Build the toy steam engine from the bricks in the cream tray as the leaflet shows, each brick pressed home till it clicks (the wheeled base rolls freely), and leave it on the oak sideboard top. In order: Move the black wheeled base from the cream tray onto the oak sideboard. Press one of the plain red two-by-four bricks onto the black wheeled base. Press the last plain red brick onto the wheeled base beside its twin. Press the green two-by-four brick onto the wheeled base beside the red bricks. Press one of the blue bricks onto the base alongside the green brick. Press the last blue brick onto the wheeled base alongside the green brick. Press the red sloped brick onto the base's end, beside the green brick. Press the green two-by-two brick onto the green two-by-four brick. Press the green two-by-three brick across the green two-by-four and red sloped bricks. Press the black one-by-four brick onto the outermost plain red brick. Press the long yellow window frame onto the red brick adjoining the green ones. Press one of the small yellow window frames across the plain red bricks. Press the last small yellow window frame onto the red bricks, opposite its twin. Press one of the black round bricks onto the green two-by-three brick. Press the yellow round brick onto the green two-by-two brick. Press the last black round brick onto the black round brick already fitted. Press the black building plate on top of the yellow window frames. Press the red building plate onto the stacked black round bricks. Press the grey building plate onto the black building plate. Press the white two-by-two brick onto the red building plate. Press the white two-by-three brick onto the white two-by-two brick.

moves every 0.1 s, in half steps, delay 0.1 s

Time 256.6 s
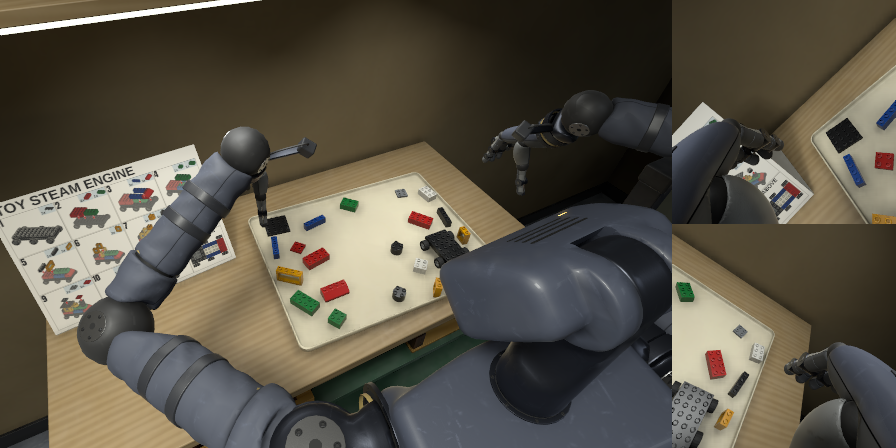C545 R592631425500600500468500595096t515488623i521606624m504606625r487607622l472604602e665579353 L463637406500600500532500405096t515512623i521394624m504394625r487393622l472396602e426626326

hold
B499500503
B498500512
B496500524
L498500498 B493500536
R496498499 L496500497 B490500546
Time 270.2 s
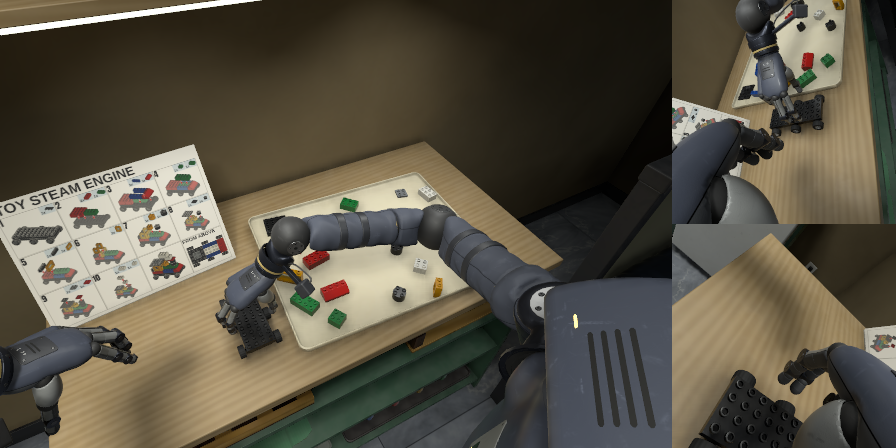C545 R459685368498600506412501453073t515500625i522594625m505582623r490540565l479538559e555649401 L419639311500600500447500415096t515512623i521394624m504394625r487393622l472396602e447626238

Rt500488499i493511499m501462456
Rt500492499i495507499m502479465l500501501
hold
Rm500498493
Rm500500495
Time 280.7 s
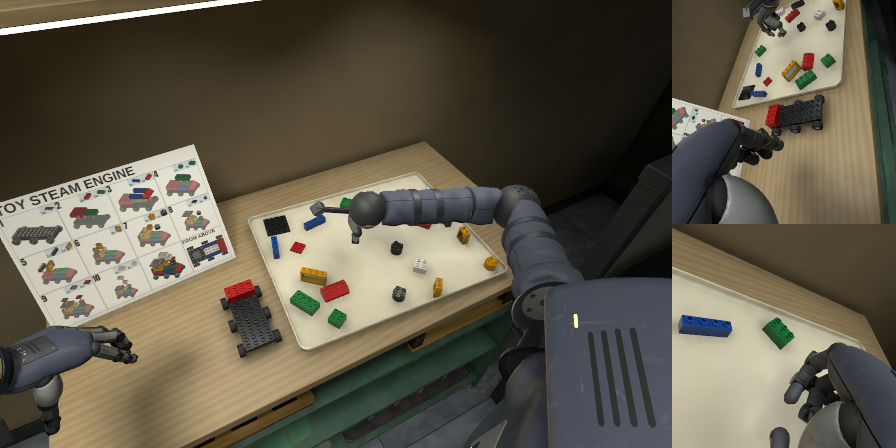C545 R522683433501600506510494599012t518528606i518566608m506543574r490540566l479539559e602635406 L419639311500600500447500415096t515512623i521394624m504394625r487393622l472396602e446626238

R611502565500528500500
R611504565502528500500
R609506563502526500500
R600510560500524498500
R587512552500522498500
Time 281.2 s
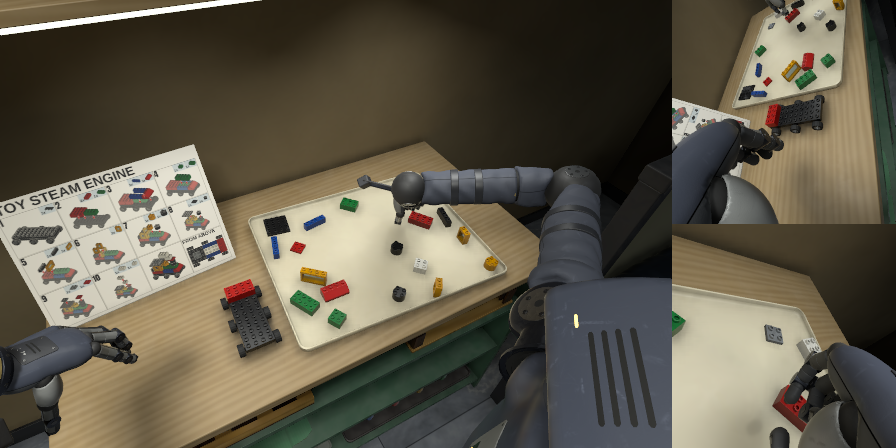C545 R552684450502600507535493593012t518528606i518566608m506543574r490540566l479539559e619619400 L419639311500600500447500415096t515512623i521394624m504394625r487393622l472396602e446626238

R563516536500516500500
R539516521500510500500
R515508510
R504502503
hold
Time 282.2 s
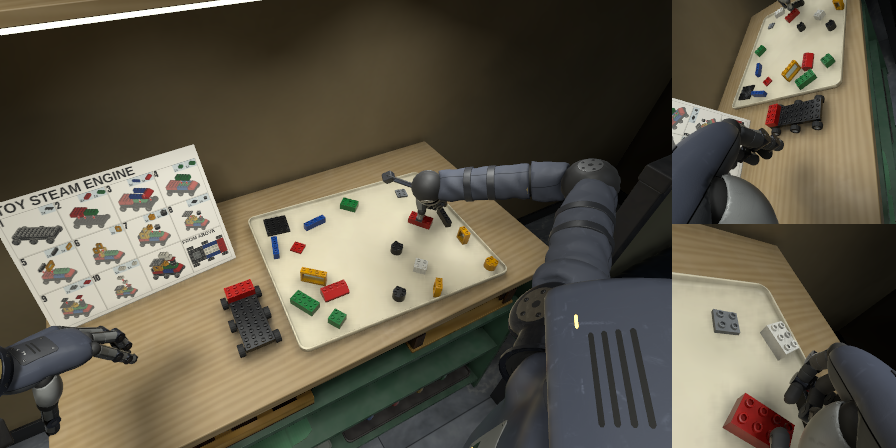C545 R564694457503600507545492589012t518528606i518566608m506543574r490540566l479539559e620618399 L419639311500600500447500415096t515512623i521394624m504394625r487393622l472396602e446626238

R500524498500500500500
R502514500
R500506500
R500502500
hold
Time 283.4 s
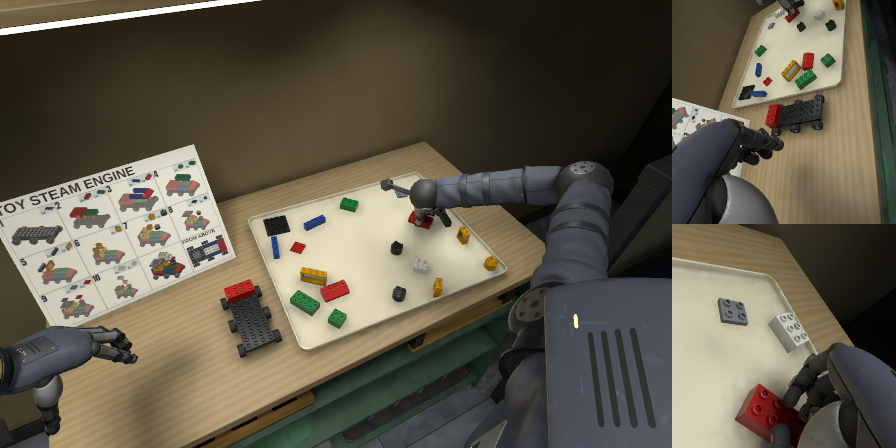C545 R564697457503600507545492589008t518531606i518563608m506543574r490540566l479539559e619619400 L419639311500600500447500415096t515512623i521394624m504394625r487393622l472396602e446626238

Rt500506497i501493496l501500497
R496496497m500500497r500500497l501501497
R478482485500494500500t501508497i502492497m500500497r500500497l501501498
R454466469500488500500m500500497r500500497l500500498
R425462451500482500500m500500497r500500497l500500498
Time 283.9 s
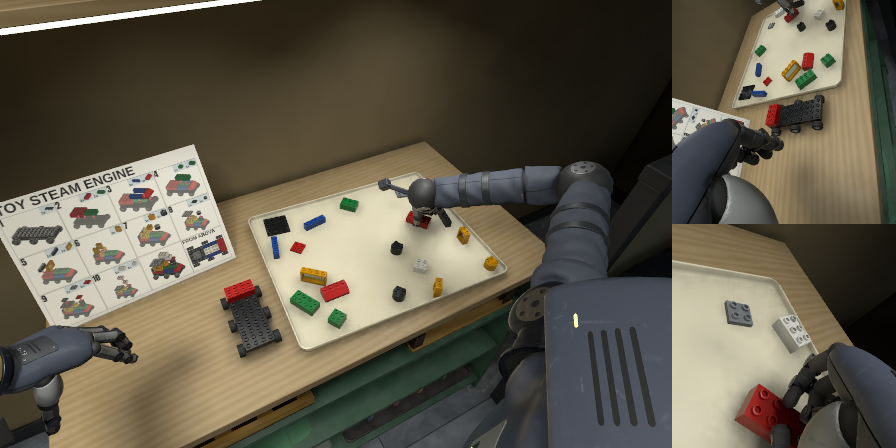C545 R559694454503600507541492591007t518531607i518562608m506543569r490540561l479540555e618620400 L419639311500600500447500415096t515512623i521394624m504394625r487393622l472396602e446626238

R405466435500478500500
R397472430500476500500i501491496m500500497r500501497l500501498
R395478431500474500500
R394482429500474500500m500500497l500501498e438552520
R394482429498474500500m500501498r499501498l500501498e428552517 Le499494494
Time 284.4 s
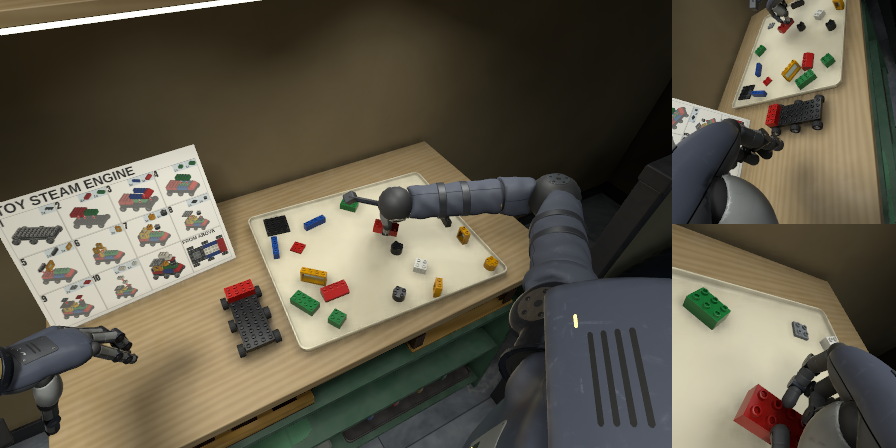C545 R531687436501600508520492598007t518531607i518562609m506543565r491541558l479541552e607633405 L419639311500600500447500415096t515512623i521394624m504394625r487393622l472396602e446626238

R394482429500474500500t501507496i501493496m500501498
R396488428500474500500t501506497m500501499
R392490429500474500500t500504498i500496498r500502499
R392490429500474500500m500500501r500501500l500500501
R394492429500474500500i501496498r500500501e398530491
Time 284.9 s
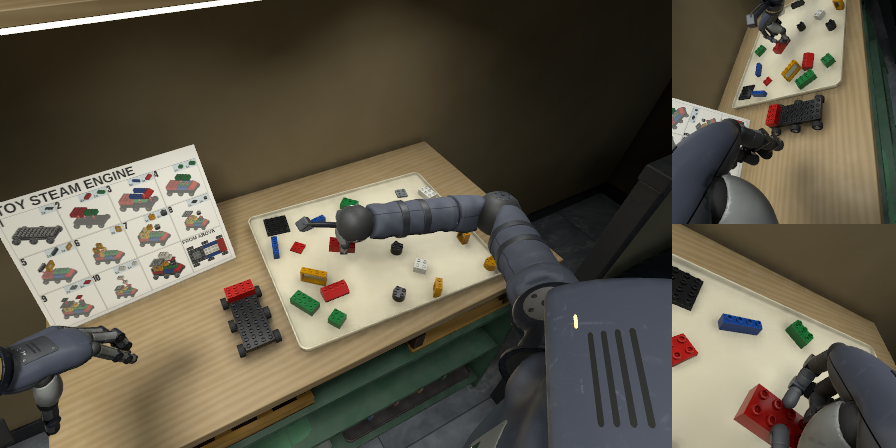C545 R502683416500600508495492600008t518531607i518562609m506545563r490543556l478542551e581647406 L419639311500600500447500415096t515512623i521394624m504394625r487393622l472396602e446625237

R394492429500474500500m500500502e400520486
R394492429500474500500
R394494429500474502500
R394496429498474502500i501495497l501499500
R394500429498474500500
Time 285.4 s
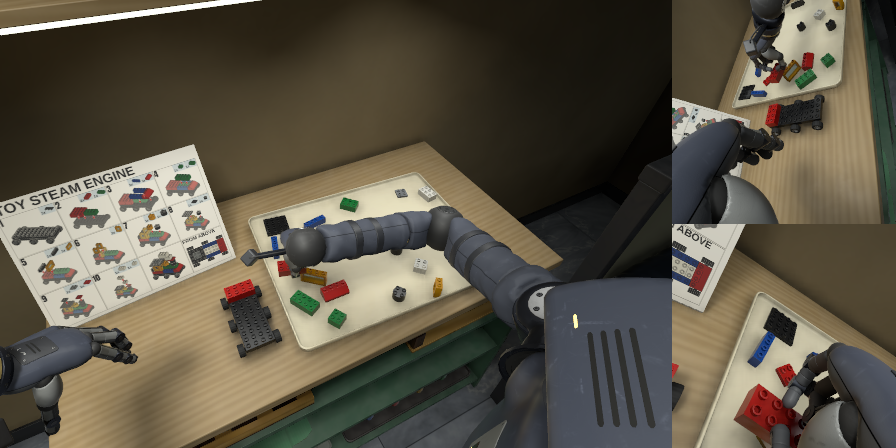C545 R473681397498600507471493595008t518531607i518562608m506545565r490542557l478542552e554652400 L419639311500600500447500415096t515512623i521394624m504394625r487393622l472396602e446625237

R403504433500476500500e419498464
R416506442500478502500t500505497m500500499
R440510459500484502500t500506497i501494497r500501499l500501500
R465514476500492502500t500507497i501493497m500500498l500501499
R485508492500496502500t500506497i501494497
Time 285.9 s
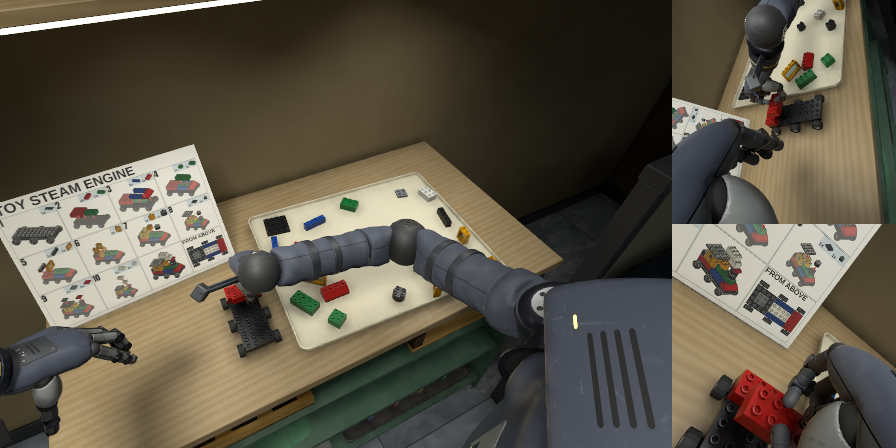C545 R453683384498600507456493589008t518531607i518562608m506545564r490543557l478542552e538652392 L419639311500600500447500415096t515512623i521394624m504394625r487393622l472396602e446625237

Rt500504498i501496498
Rm500500501r500500501l500500501
R502500500l501499501
hold
R502504500500496500500
R502508500500494498500
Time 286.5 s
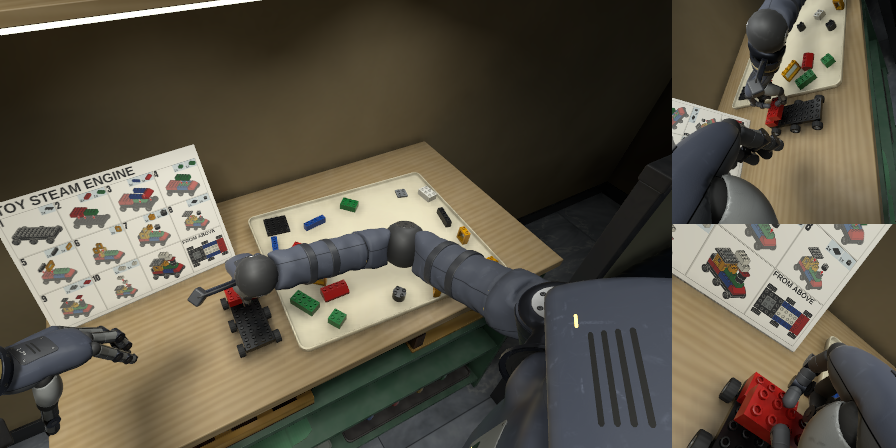C545 R452684383497600507454493589008t518531607i518562608m506545564r490543557l479541552e538652392 L419639311500600500447500415096t515512623i521394624m504394625r487393622l472396602e446625237

R502514498
R502520498
R500522500
R498520502
R500514504
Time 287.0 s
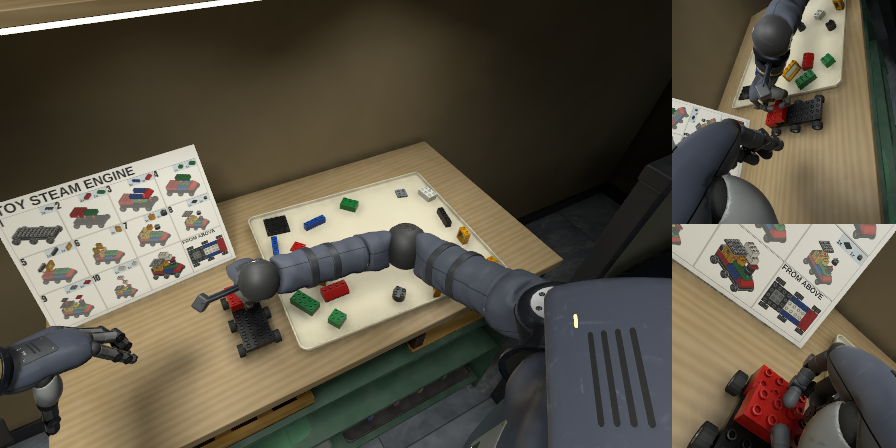C545 R452688383498600507452493588008t518531607i518562608m506545564r490543557l479541552e539654391 L419639311500600500447500415096t515512623i521394624m504394625r487393622l472396602e446625237

R502508502
R500504500
R498504498
R498506500
R500508500i501494498m500500501
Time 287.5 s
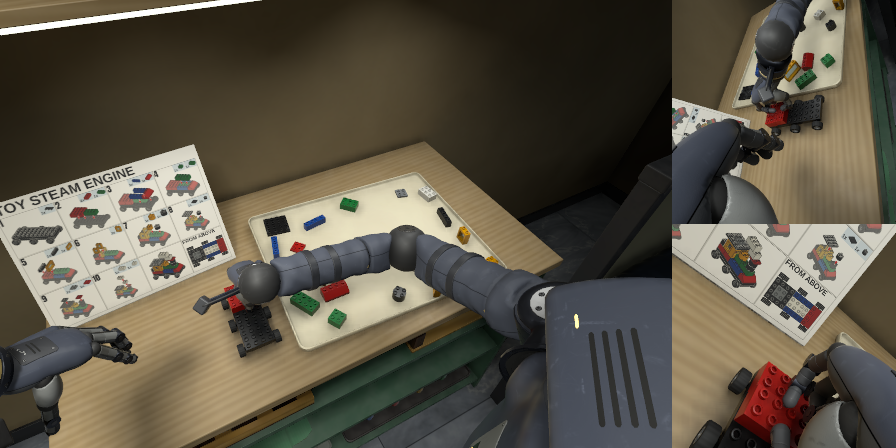C545 R452690384498600507453493588008t518531606i518562608m506545564r490543557l479541552e539655391 L419639311500600500447500415096t515512623i521394624m504394625r487393622l472396602e446625237

R502508500t500505498i501493497m500500499
Rt500506498r500500499l500501499
Ri501492496
R500508502t501507497i502491496
Rt500506498i501493497
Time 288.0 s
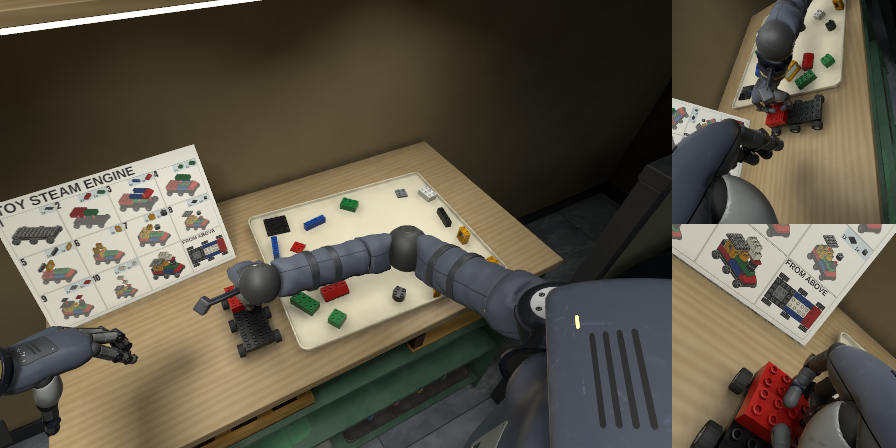C545 R452690384497600507452493588008t518531606i518562608m506545563r490543557l478542551e539655391 L419639311500600500447500415096t515512623i521394624m504394625r487393622l472396602e446625237

R500504500t500502499i500498499
R500500498t500499500i500501500
Rt500497501i500502500
R500500500t500496501i500503500
hold
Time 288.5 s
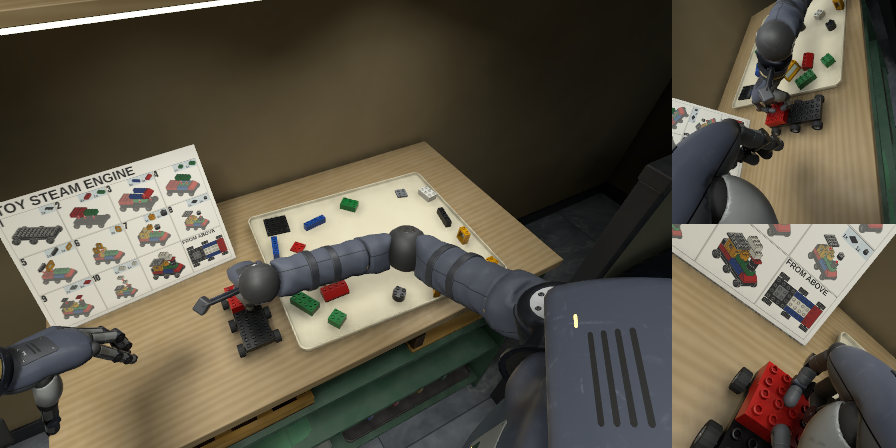C545 R452690384498600506452493588010t517530606i518564608m506545563r490543557l478542551e539655391 L419639311500600500447500415096t515512623i521394624m504394625r487393622l472396602e446625237

R500498502t500499500
R500494502t500499499
R500490502498500502500t500500499m500500501r500500501l500500501
Rm500499504r500500503l500500502
Rm500500506r500499504l501498505
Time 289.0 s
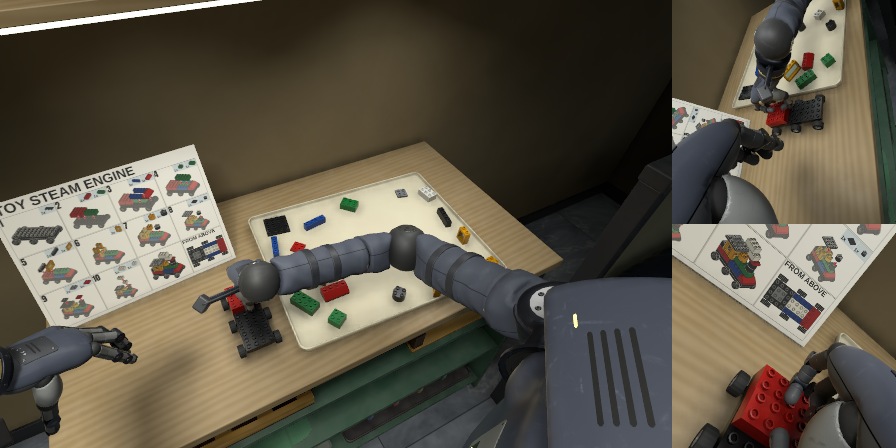C545 R452689384497600506452493588013t518527606i518566608m506545564r490543557l478542552e539655392 L419639311500600500447500415096t515512623i521394624m504394625r487393622l472396602e446625237

Rt500501501m500500506l500499503
Rm500500506r500497504l501497504
Rt500504500i500496500m500499505r500499506l500499504
R502498498t500505500i500495500
R504498498t500502499i500498499r500500502
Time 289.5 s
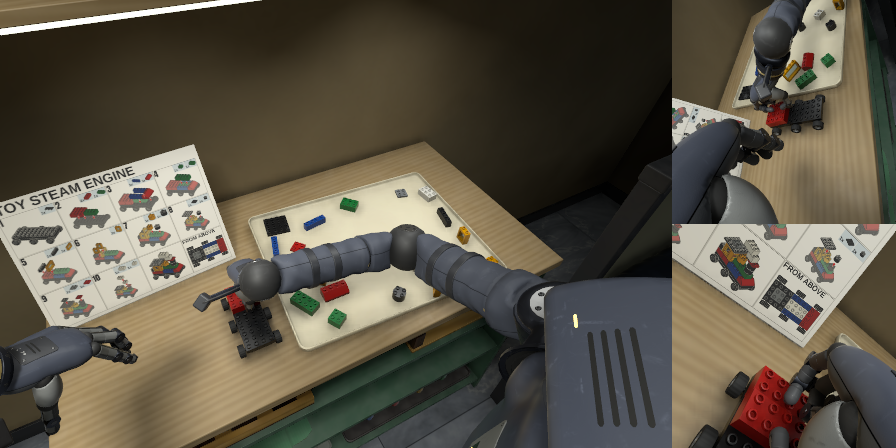C545 R452689384497600506452493588009t518530606i518564608m506543573r490540565l479539558e539655392 L419639311500600500447500415096t515512623i521394624m504394625r487393622l472396602e446625237

R502500498t500503498i501497498m500500498r500500498l500500499
R502504500t500499500i500499500m500500501r499500500l501500501
R500504500t500500499i500497500m500501500r499500500l501500500
R500504500t500500501i500500501m500500501r500500501l500500501
R502514500t500502500i500498499
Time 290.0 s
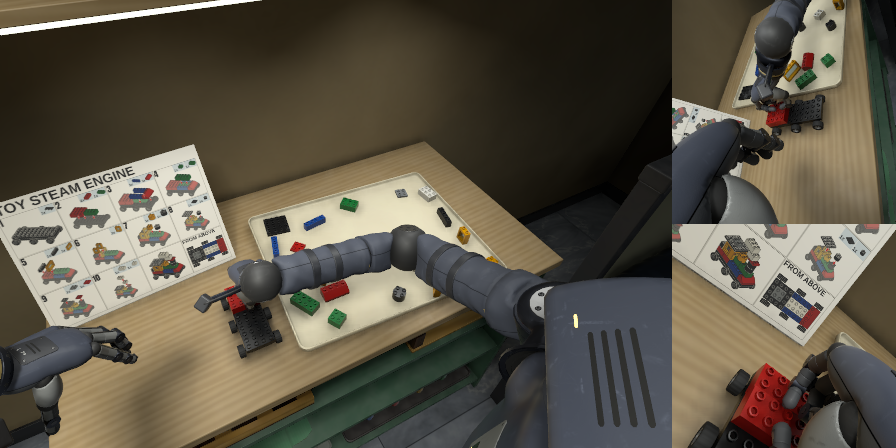C545 R453689384497600506452493588005t518532605i518560607m506543573r490540565l479539559e540655392 L419639311500600500447500415096t515512623i521394624m504394625r487393622l472396602e446625237

R504526501t500501501i500501500m500500501
R504536501500498500500t500500501e510508503
R504544501i500501502
R504542501i500500501
Rt500500502i500497500m500500497r500500498l501500498
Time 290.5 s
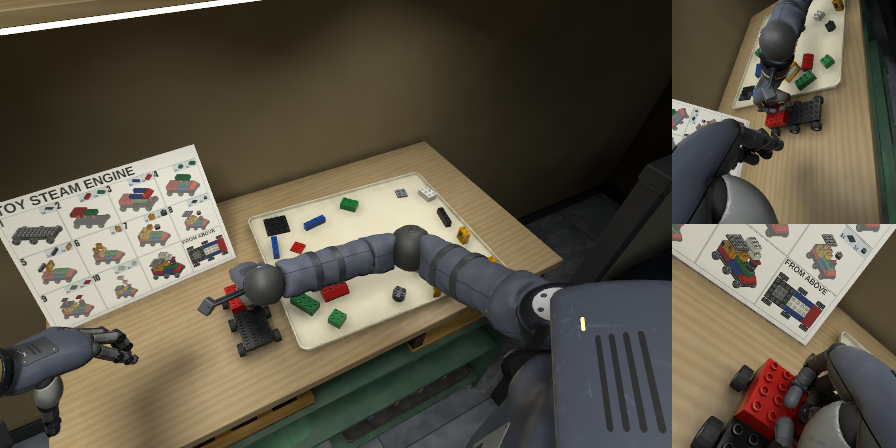C545 R453691383494600507452491587002t518536602i518561606m506543574r490540566l478539560e541656392 L419639310500600500447500415096t515512623i521394624m504394625r487393622l472396602e446625237

Rt500502502i501495500r500500497
Rt500503502i501494500m500500497r500500497l501500497
Rm500500497r500500497
Rm500500497r500500497l501500498
Rt500500503m500500497r500500497l500500498
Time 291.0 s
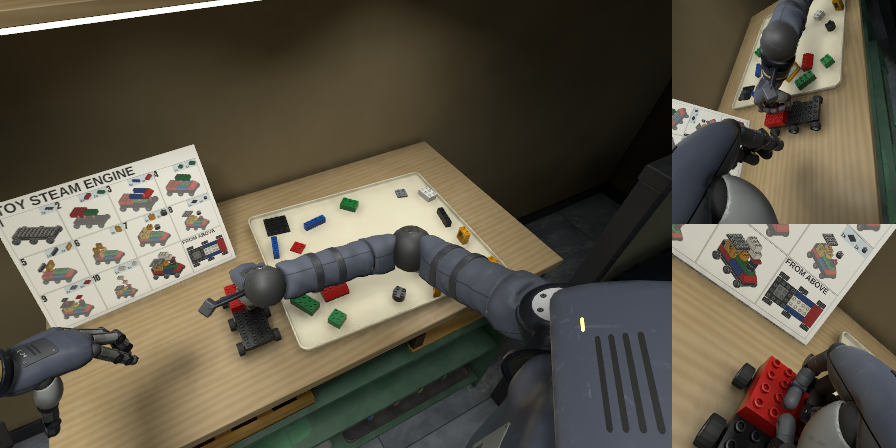C545 R453692383494600507452491587000t519541600i519557603m507544570r490540562l479539556e541656392 L419639310500600500447500415096t515512623i521394624m504394625r487393622l472396602e446625237

Rt499497504i499500502m500500497r500500497l500500498
Rt499496505i499501503m500500497l500500498
Rt499495505m500500497r500501498l500501498
R504528503i499502503m500501499r500501500l500501499
R502512502t499494505i499504504m500500502r500501501l500500501
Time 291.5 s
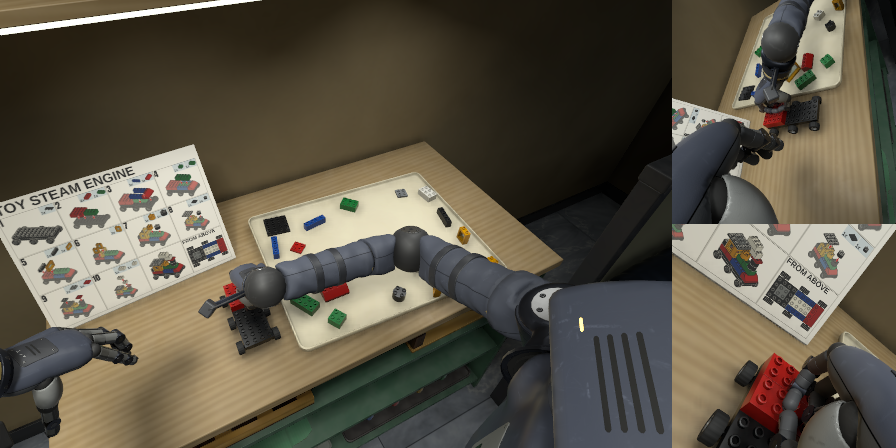C545 R453692383494600507452491587000t518541600i519557604m507544565r490540558l479540553e541656392 L419639310500600500447500415096t515512623i521394624m504394625r487393622l472396602e446625237

R498496500t499490506i498507504m500498504r500500504
R498488502t499488505i498509503m500499507r499501505l500499505
R502484502500498498500t500492502m500500506r500499506
R512482500500480500500m500501505l500500504
R522482501500458500500t500498500i500501500r500500502
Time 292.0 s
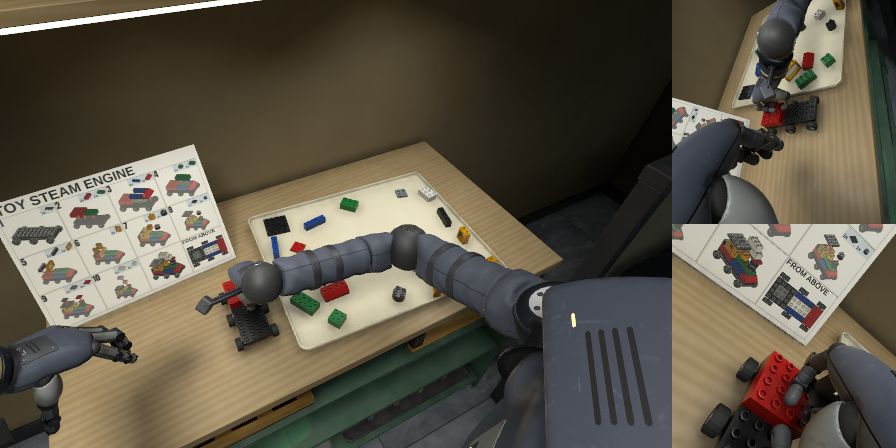C545 R453689383497600506449493586011t517529606i517566608m507543573r490540565l478539558e542654393 L419639311500600500447500415096t515512623i521394624m504394625r487393622l472396602e446625237

R535488506500440500500r500500501
R543492509500426500500e599476550
R547494506498420500500e602468546
R547494504498418500500
R545496504498418500500
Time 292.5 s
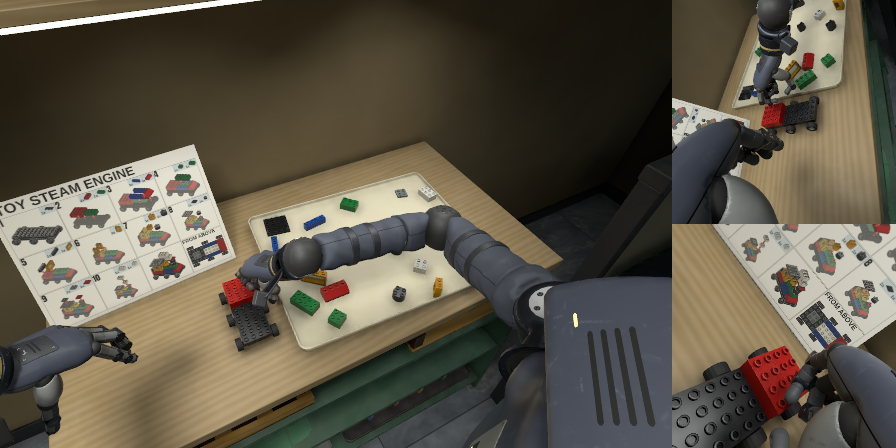C545 R463686385494600503408493540013t517528606i517567608m507543574r490540566l478539559e566648405 L419639311500600500447500415096t515512623i521394624m504394625r487393622l472396602e446625237

R543498507498420500500
R543498509498422500500
R541498509498422502500
R541498507498420502500
R543502507498420500500
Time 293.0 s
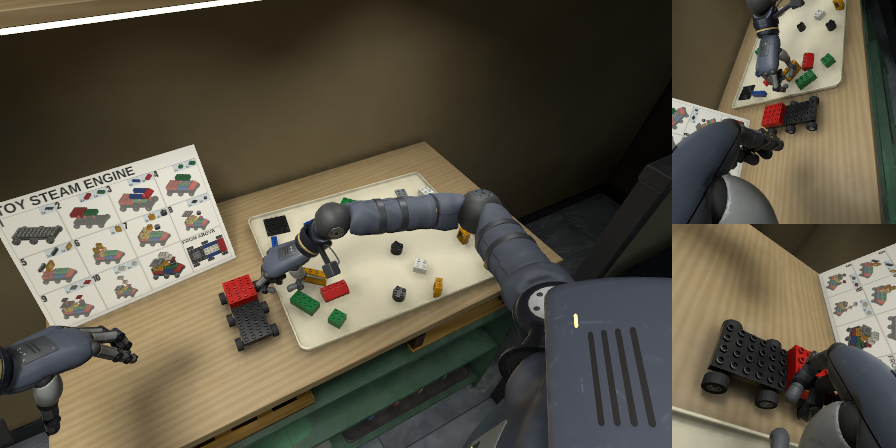C545 R475686386493600498406493467013t517528606i517567608m507543574r490540566l478539559e579643407 L419639311500600500447500415096t515512623i521394624m504394625r487393622l472396602e446625237

R539504507498426500500
R535506504500432500500
R527506503500448498500
R516508500498468498500
R508506501498484498500
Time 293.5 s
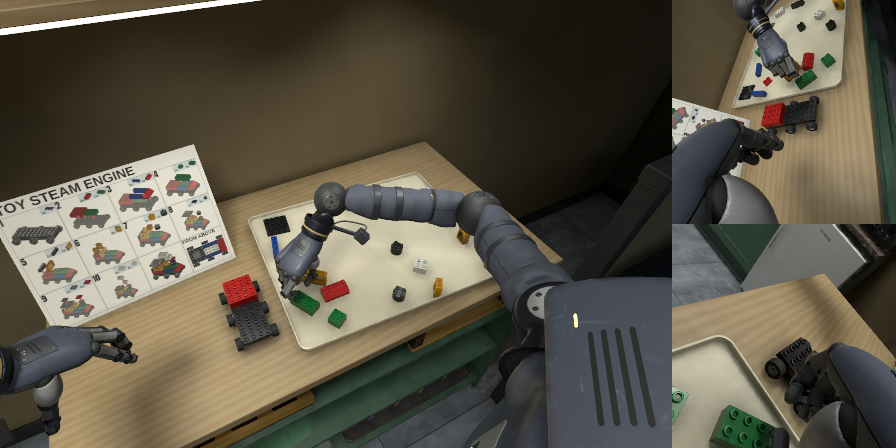C545 R484687387495600495440493420013t517528606i517567608m507543574r490540566l478539559e576645407 L419639311500600500447500415096t515512623i521394624m504394625r487393622l472396602e446625237

R504502500
hold
hold
R500520500502502500500
R500538502
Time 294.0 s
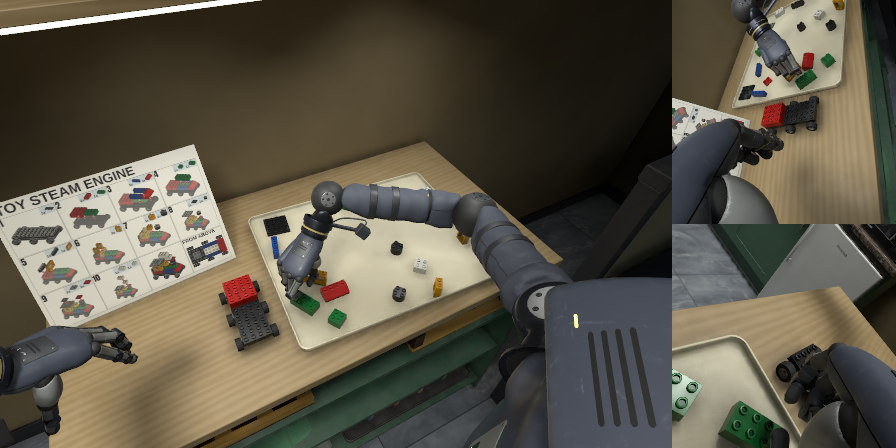C545 R485689387496600494443493418013t517528606i517567608m507543574r490540566l478539559e576646406 L419639311500600500447500415096t515512623i521394624m504394625r487393622l472396602e446625237

R500540502
R500532502
R500524500
R500516498
hold
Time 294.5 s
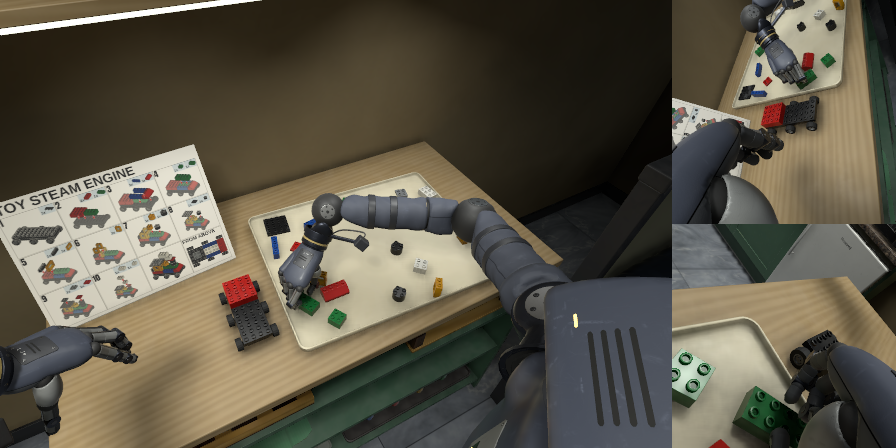C545 R485697388496600495443493418013t517528606i517567608m507543574r490540566l478539559e576649406 L419639311500600500447500415096t515512623i521394624m504394625r487393622l472396602e446625237

hold
hold
Rt500505500i500495500
hold
Ri501495500
Rt500501500
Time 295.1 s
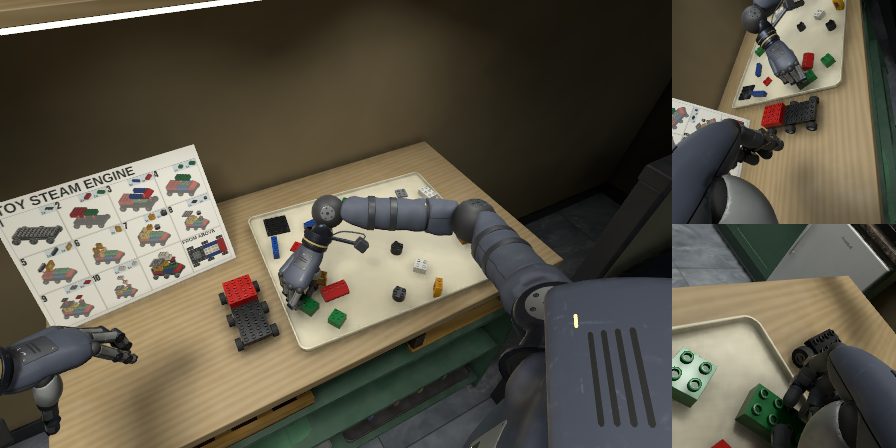C545 R485697387496600495443493418007t517531607i518563608m507543574r490540566l478539559e576649406 L419639311500600500447500415096t515512623i521394624m504394625r487393622l472396602e446625237

Rt500500499i500497498m500500499r500500499
Rt500503498i501494497m500500497r500500497l501500498
Rt501502498i501496498
R500496500t500502499i500497499m500500497r500500497l501500497e502494502
R500470500m500500497r500500497e501482506
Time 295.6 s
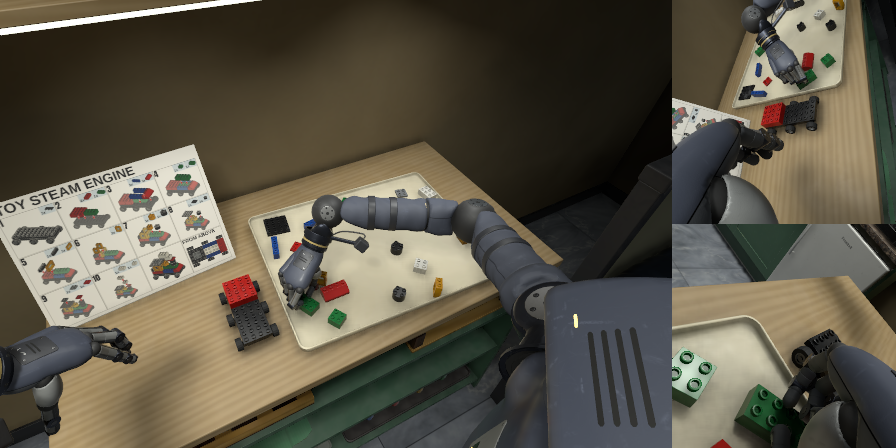C545 R485697388496600495443493418007t518531606i518562608m507543571r490540563l479539557e576648406 L419639311500600500447500415096t515512623i521394624m504394625r487393622l472396602e446625237

R494442497500504500500m500500497r500500497l500500498
R468430486500516500500t500503498i501495498m500500497r500500497l500500498
R438434475500530500500
R415454468500540500500t500504498m500500497r500501498l500501498
R407474465500544502500i501494497
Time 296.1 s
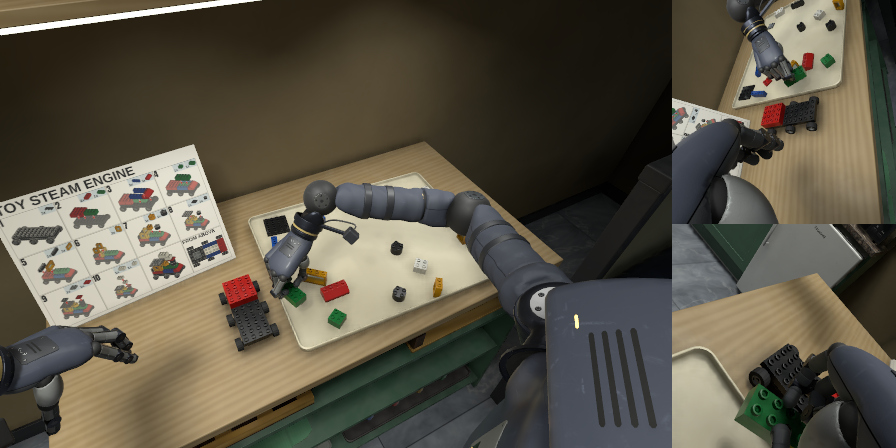C545 R473682383495600495428494431007t518531606i518562608m507543567r491540559l479540554e569644406 L419639311500600500447500415096t515512623i521394624m504394625r487393622l472396602e446625237

R411492467500542502500t500505498m500501498r499501498l500501498
R424504471500538502500i501493497m500501498
R447512480500528502500t500506497i501492497r500501498l500501499
R468516488500516502500t501507496i502491496m500501498l500501499
Rt501508496r500501499
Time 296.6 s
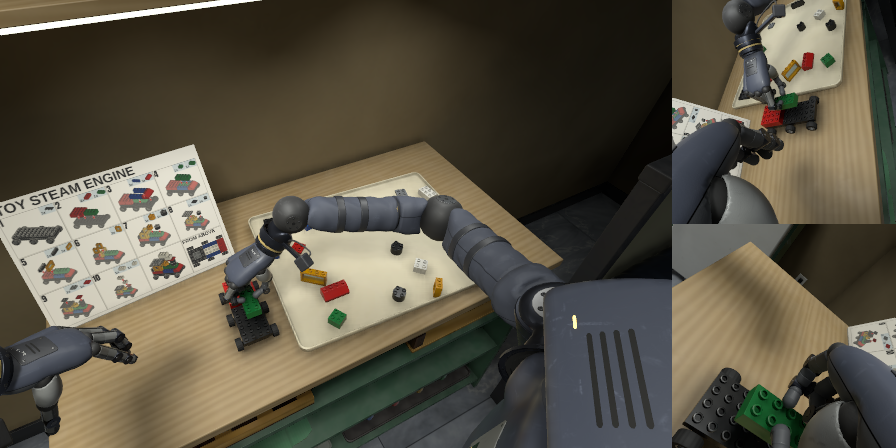C545 R455682377494600497411493455008t518531607i518562609m507545563r490541557l478542552e557645403 L419639311500600500447500415096t515512623i521394624m504394625r487393622l472396602e446625237

R498506498r499501499
hold
Rt500505498i501493497r500501499
Rt500503498i501495497r500501500
R500504500500498502500m500499501r500500501l501500501
